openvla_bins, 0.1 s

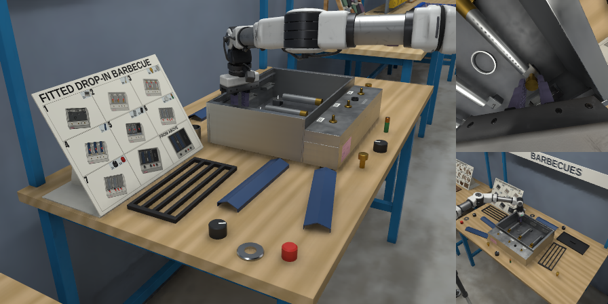R 36 -120 1368, 2 91 42, -84 24 -48, 24. Base. Camera 543, -2 -91 -42

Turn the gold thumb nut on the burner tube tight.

128 128 128 128 129 128 0 128 128 128
